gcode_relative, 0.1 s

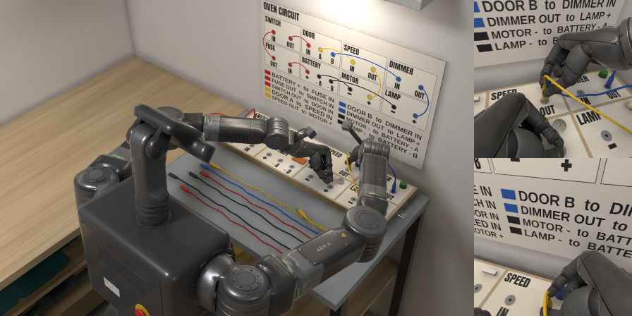R 738 -24 69, 0 57 -82, 100 0 0, 4, tips 15 33 124, 16 61 125, 7 43 74, -10 40 66, -22 39 59. L 646 -12 50, -9 -59 -80, -99 0 11, 0, tips 13 -36 124, 19 -47 124, 7 -44 68, -10 -41 60, -22 -40 55. Base. Camera -402 -664 1186, 54 53 -65, 67 -74 -5

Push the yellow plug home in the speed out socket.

T1 G91 G1 X0.4 Y0.0 Z0.2 A0.0 B0.0 C0.0 S2.4
T1 M100 (thumb) 0.0 2.5 -0.2
T1 M100 (index) 0.7 -1.9 -0.1
